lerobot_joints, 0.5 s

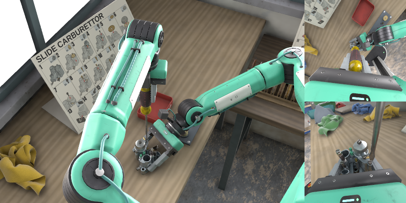R joints 73 52 -92 113 -80 21 -28, 561 -60 20, 26 85 -47, 96 -29 -1, 75. L joints 114 0 -92 69 113 -99 12, 582 -102 261, -2 4 -100, -85 -53 -1, 31. Torso joints 504. Base. Camera 139 433 1053, 40 -51 -76, -79 -61 -1
{"right_j1.pos": 73.0, "right_j2.pos": 51.6, "right_j3.pos": -91.6, "right_j4.pos": 113.3, "right_j5.pos": -80.4, "right_j6.pos": 20.7, "right_j7.pos": -28.2, "right_grip.pos": 68, "left_j1.pos": 113.6, "left_j2.pos": -0.1, "left_j3.pos": -92.2, "left_j4.pos": 68.9, "left_j5.pos": 112.9, "left_j6.pos": -98.6, "left_j7.pos": 12.1, "left_grip.pos": 28, "t1.pos": 503.7, "forward.pos": 0.0, "left.pos": 0.0, "turn_left.pos": 0.0}

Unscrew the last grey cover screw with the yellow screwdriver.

{"right_j1.pos": 73.0, "right_j2.pos": 51.6, "right_j3.pos": -91.7, "right_j4.pos": 113.5, "right_j5.pos": -80.8, "right_j6.pos": 20.4, "right_j7.pos": -28.0, "right_grip.pos": 59, "left_j1.pos": 111.0, "left_j2.pos": 0.6, "left_j3.pos": -87.6, "left_j4.pos": 70.7, "left_j5.pos": 107.1, "left_j6.pos": -100.6, "left_j7.pos": -45.6, "left_grip.pos": 0, "t1.pos": 503.5, "forward.pos": -0.1, "left.pos": 0.2, "turn_left.pos": 0.0}
